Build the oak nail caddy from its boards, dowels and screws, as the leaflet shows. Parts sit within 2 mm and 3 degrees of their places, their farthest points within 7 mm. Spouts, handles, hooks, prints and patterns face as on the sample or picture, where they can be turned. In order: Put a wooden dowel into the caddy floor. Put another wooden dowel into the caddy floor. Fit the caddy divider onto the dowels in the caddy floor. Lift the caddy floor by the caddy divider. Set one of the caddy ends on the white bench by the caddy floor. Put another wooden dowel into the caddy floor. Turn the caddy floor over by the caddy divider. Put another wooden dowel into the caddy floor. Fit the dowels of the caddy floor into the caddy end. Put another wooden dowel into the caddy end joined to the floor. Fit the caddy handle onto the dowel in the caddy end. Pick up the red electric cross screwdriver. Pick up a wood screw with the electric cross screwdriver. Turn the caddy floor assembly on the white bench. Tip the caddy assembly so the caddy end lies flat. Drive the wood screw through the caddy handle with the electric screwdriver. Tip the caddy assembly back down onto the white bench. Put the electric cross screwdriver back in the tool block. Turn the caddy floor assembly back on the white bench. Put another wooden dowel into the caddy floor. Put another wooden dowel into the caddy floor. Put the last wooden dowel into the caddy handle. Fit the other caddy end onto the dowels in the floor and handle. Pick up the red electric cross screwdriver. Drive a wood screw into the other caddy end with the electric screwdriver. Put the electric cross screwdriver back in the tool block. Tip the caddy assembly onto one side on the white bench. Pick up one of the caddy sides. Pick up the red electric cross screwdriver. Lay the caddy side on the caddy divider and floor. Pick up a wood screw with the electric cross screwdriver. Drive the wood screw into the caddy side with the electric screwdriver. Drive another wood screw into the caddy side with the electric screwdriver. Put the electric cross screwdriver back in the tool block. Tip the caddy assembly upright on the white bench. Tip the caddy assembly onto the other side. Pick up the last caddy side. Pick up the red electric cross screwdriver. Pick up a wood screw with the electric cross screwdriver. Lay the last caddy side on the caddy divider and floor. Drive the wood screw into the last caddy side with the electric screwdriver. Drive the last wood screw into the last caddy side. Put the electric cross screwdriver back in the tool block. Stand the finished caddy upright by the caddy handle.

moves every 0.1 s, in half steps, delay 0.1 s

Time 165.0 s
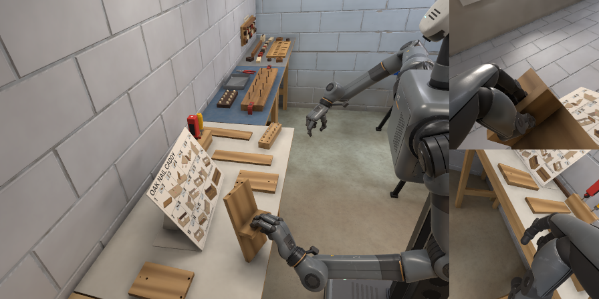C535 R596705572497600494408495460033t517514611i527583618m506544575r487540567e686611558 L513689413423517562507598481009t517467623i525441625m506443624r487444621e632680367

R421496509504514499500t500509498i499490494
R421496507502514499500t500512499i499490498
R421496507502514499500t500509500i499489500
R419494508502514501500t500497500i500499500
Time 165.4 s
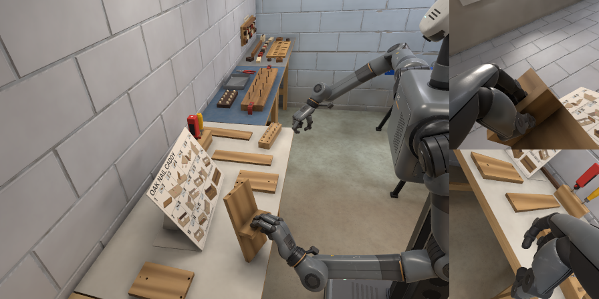C535 R579704574498600496405497470014t517526607i526570609m506544575r487540567e676614562 L513689413423517562507598481009t517467623i525441625m506443624r487444621e632680367

R419494509504514501500t501498499i500498498m500500498r500500498
R419494508504514499500t500496500i500496500m500500501r500500499
R419494508502514499500t500501500i500495500m500500501r500500501
R421494507502514499500t500503501m500500501r500500501
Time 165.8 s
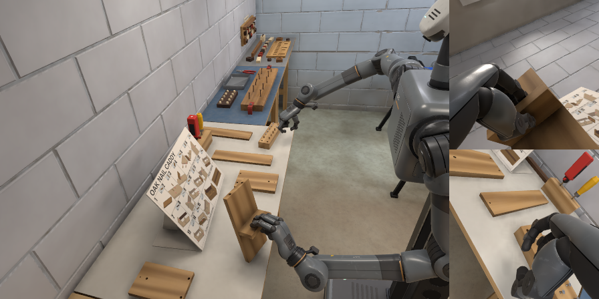C535 R561703576499600498402498481013t518525607i526565609m506544574r487540566e664620565 L513689413423517562507598481009t517467623i525441625m506443624r487444621e632680367

R423496508504514499500t500504500i500499500
R427498507504512499500t500503500
R439506506502510499500t500502499i500496499m500500499r500500499
R454514506502508499500t499500500i500499500m500499500r500501500
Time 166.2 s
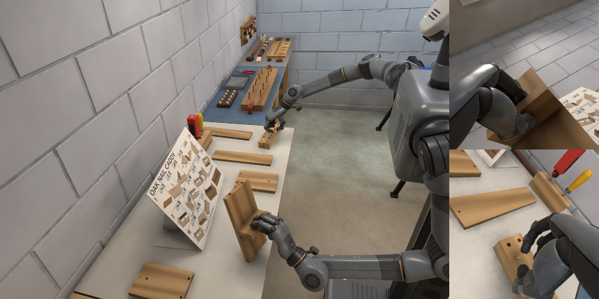C535 R545703577499600499400499491008t518529608i525563609m506544575r487540567e650624565 L513689413423517562507598481009t517467623i525441625m506443624r487444621e632680367

R474524504502506499500t500501499i500498499m500500499r500500499
R488526502t500501501i500502501m500500501r500500501
R496520501t500501500
R500514500
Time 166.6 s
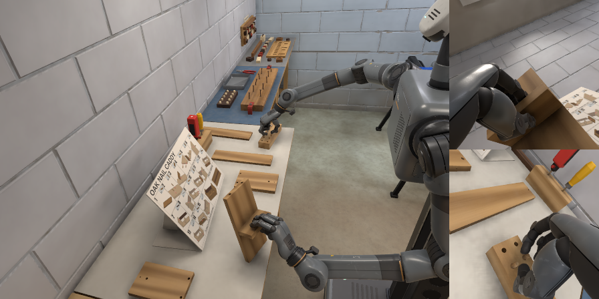C535 R540708578500600500400500494006t517530608i525562609m506544575r487540567e643629564 L513689413423517562507598481009t517467623i525441625m506443624r487444621e632680367

hold
R499502498
hold
hold
hold
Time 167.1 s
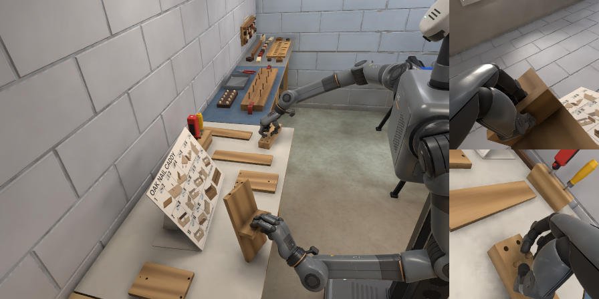C535 R540709578500600500400500494006t517530607i525563609m506544575r487540567e643629564 L513689413423517562507598481009t517467623i525441625m506443624r487444621e632680367

hold
R498500499
hold
R498500501
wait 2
R500504500
R502508499499500502500
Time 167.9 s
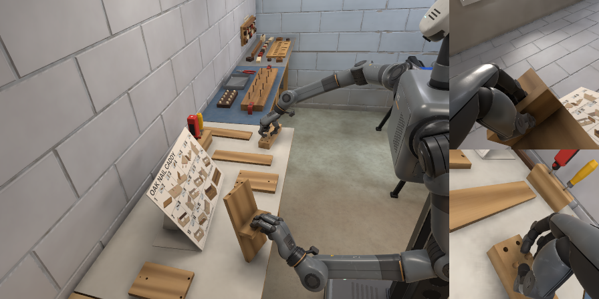C535 R540709578500600500400500494006t517530607i525563609m506544575r487540567e642630563 L513689413423517562507598481009t517467623i525441625m506443624r487444621e632680367

R502512501
R502516501
R502518501500498500500
R500518500
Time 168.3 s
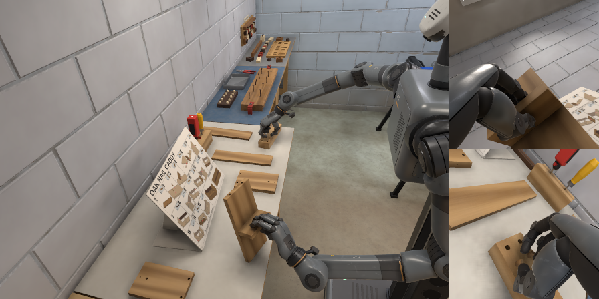C535 R540712578499600500400499494006t517530607i525563609m506544575r487540567e643632563 L513689413423517562507598481009t517467623i525441625m506443624r487444621e632680367

R500514500
R500508500
Li497531483r500506498
hold
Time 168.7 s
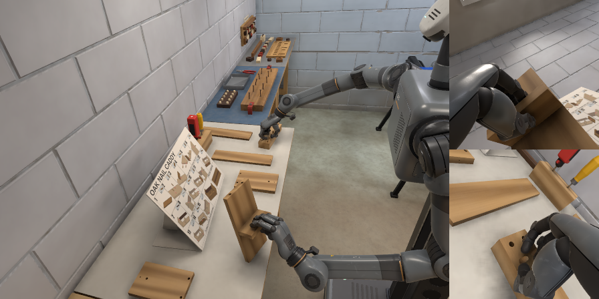C535 R540714578498600500400498493006t517530607i525562609m506544575r487540567e642634562 L513689413423517562507598481009t517467623i525441625m506443624r487444621e632680367

hold
Rt500503500i500497500
Rt500504500i500495500
hold
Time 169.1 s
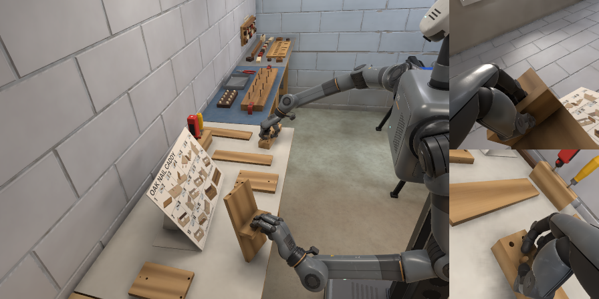C535 R540714578498600499400498493006t517531607i525562609m506544575r487540567e642634562 L513689413423517562507598481009t517467623i525441625m506443624r487444621e632680367

Rt500503500i500495500
Rt500502501i500496501
Rt500502501i500496501
Rt500498500i500501500m500500499
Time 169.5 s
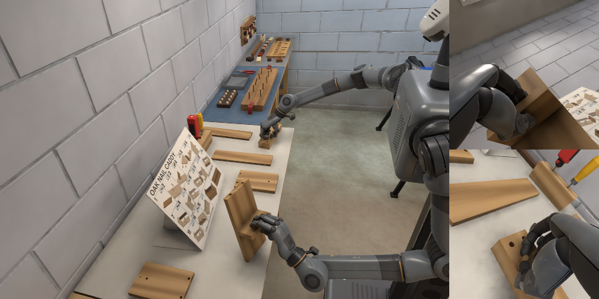C535 R540714578498600500400498493000t517535607i525556609m506544575r487540567e642633562 L513689413423517562507598482009t517467623i525441625m506443624r487444621e632680367

R501504502t500501499i500499498m500500498r500500498
Rt501503498i500497497m500500497r500500497
Rm500500497
Ri500496499m500500497r500500497
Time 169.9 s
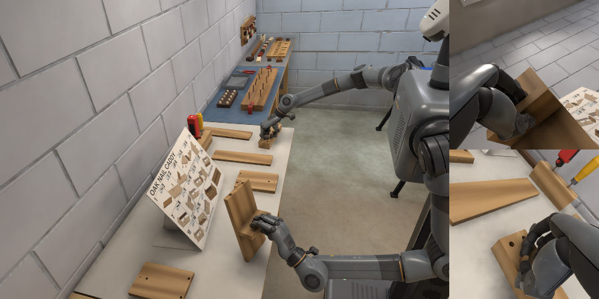C535 R540714578499600500400499493000t517535606i525555608m506544573r487540565e642634562 L513689413423517562507598482009t517468623i525441625m506443624r487444621e632680367

R500500500m500500497r500500497
Rt500503499m500500497r500500497
R500500500m500500497r500500497
Rt501504499m500500497r500500497
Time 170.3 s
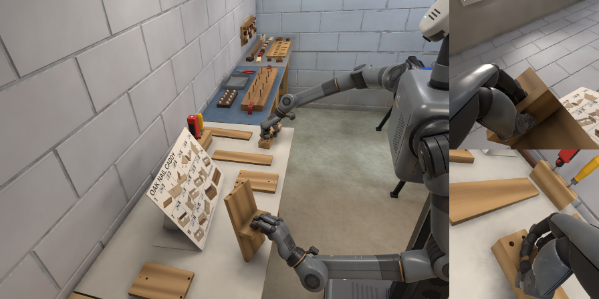C535 R540714578499600500400499493000t517535606i525554608m506544569r487540562e642633562 L513689413423517562507598482009t517468623i525441625m506443624r487444621e632680367

hold
Rt501504499m500500497r500501497
R500500500
hold
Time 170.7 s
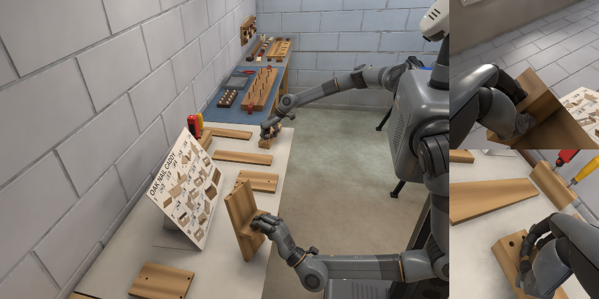C535 R540714578499600500400499493000t517536607i525554608m506544566r487541558e642633562 L513689413423517562507598482009t517468623i525441625m506443624r487444621e632680367

Ri500496499m500501498r500501499
R500498500
R500496500
R500492500
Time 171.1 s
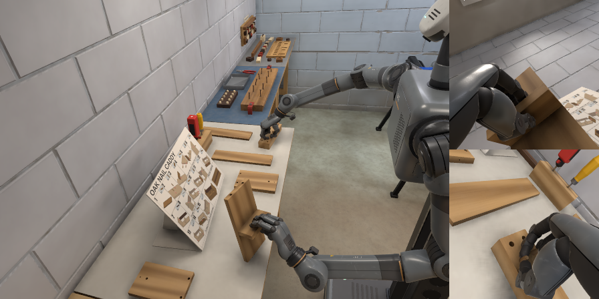C535 R540714578499600500400499493000t517535607i525554609m506545564r487542557e642633562 L513689413423517562507598482009t517468623i525441625m506443624r487444621e632680367

R500486500
R500480500
R500472500
R499468498
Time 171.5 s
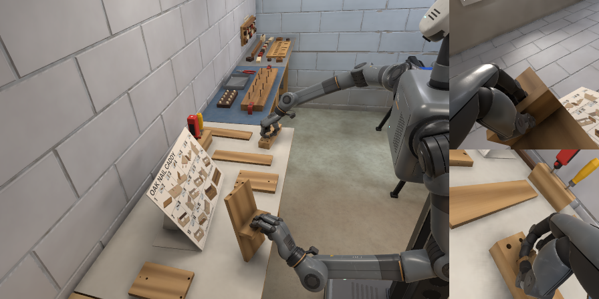C535 R540711578499600500400499493000t517535607i525554609m506545564r487542557e643631563 L513689413423517562507598482009t517468623i525441625m506443624r487444621e632680367

R495468485502496499500
R488474466506492498500
R478480442508486498500
R473490423510482497500
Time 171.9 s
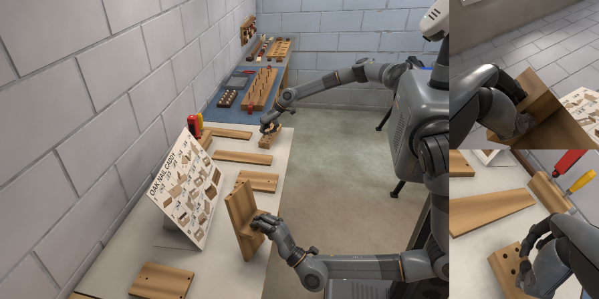C535 R539705575499600502400499490000t517535607i525554609m506545564r487542557e643626564 L513689413423517562507598482009t517468623i525441625m506443624r487444621e632680367

R469496409513480496500e468494497
R467500403515478495500
R466502400515476495500
R466500401513476496500
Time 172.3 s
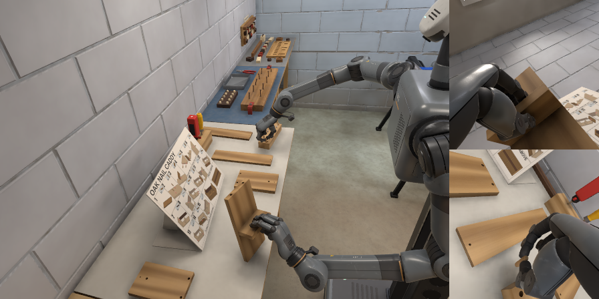C535 R532704556501599511403504476000t517535607i525554609m506545564r487542557e637625564 L513689413423517562507598482009t517468623i525441625m506443624r487444621e632681367

R468502401513476494500
R468502401515476495500
R466500401515476495500
R466500401513476496500
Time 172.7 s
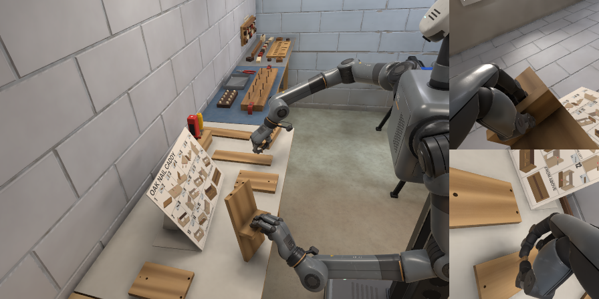C535 R524704532501597524410511457000t517535607i525554609m506545564r487542557e621626559 L513689413423517562507598482009t517468623i525441625m506443624r487444621e632681367

R468502401513478496500
R468502401513478496500e431502458
R466500401513476496500
R469496403513478496500
